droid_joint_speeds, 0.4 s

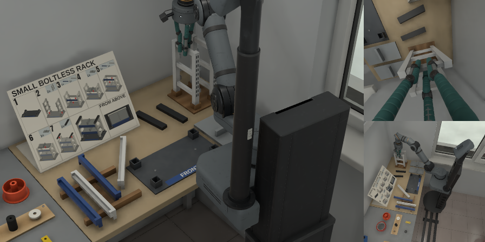R joints -2 16 38 56 -29 99 8, 666 -96 244, 7 1 -100, 79 61 6, 20. Torso joints 760. Base. Camera -937 861 1311, 69 -40 -60, -51 -86 -1

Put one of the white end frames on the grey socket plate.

[0.06, -0.14, -0.13, -0.17, -0.19, 0.40, -0.10, 1.00, 0.000, 0.000, 0.000, 0.000]
